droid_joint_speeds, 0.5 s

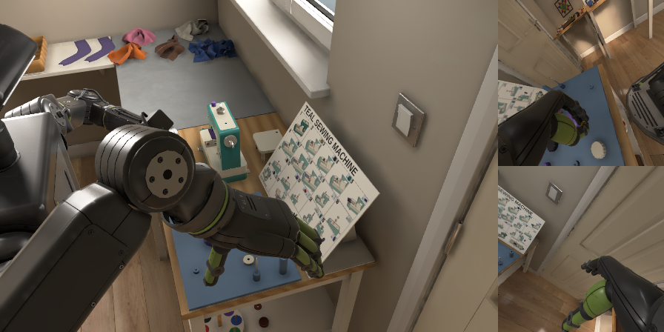R joints 8 117 32 111 -67 82 -146, 359 -335 511, 0 0 -100, 100 0 0, 96, tips 15 -12 123, 21 106 124, 4 106 125, -13 107 122, -28 104 102. L joints 19 64 -40 127 75 -57 -27, 320 184 81, 0 1 -100, -30 95 1, 3, tips 15 -37 124, 23 -53 125, 7 -55 125, -10 -40 59, -21 -40 53. Torso joints 424. Base. Camera 261 -632 930, 22 73 -64, 96 -30 -1

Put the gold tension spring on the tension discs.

[0.00, 0.00, 0.00, 0.00, 0.00, 0.00, 0.00, 0.00, 0.000, 0.000, 0.000, 0.000, 0.000, 0.000, 0.000, 0.000, 0.000, 0.000, 0.000, 0.000, 0.000, 0.000, 0.000, 0.15, 0.37, 0.32, -0.19, 0.62, -0.09, -0.17, 1.00, 0.000, -0.004, -0.001, 0.000, 0.005, -0.002, -0.001, 0.003, -0.001, -0.001, -0.002, -0.002, -0.001, -0.004, -0.004, 0.000, 0.000, 0.000, 0.000]
